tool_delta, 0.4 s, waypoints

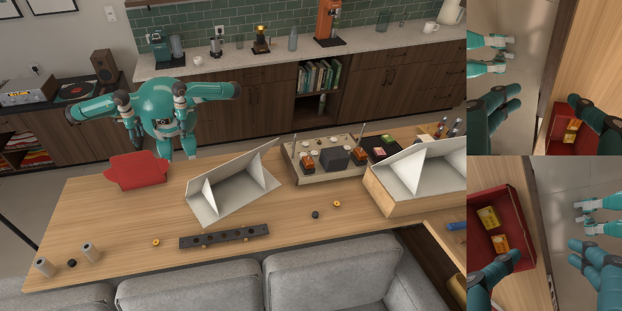R -529 815 1027, 1 100 1, -2 -1 100, 64, tips 0 -41 146, 12 40 147, -12 40 147. L -315 822 1078, -13 99 -4, 31 0 -95, 63, tips 0 41 145, 12 -39 147, -12 -40 147. Base. Camera 1854, -5 68 73, 100 7 0

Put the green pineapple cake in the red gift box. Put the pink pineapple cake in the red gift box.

R500501500500500500499t500500500m500501500 L500500500500500500501t500500500i500500500m500500500 B501517500
